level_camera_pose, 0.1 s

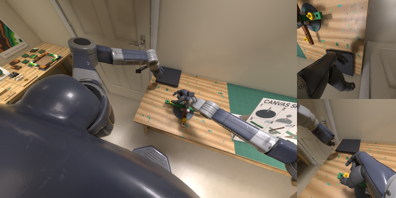R 164 545 356, -65 72 22, 32 0 95, 23, tips 15 20 124, 15 74 125, 6 43 74, -10 40 66, -21 39 60. L 44 524 594, -7 50 86, -51 -76 40, 70, tips 15 -4 124, 24 -89 125, 6 -90 125, -10 -40 66, -22 -40 60. Base. Head 34 57. Camera 677, 0 84 54, 100 0 0
R541636339435572522532500595023t500500500i500500500m500500500r500500500l500500500 L511631398493550586449424540070t500500500i500500500m500500500r500500500l500500500 B500500500 E500500

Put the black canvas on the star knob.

R541636339435572522532500595024r500501500 L513635398500548588460420544070r500500501
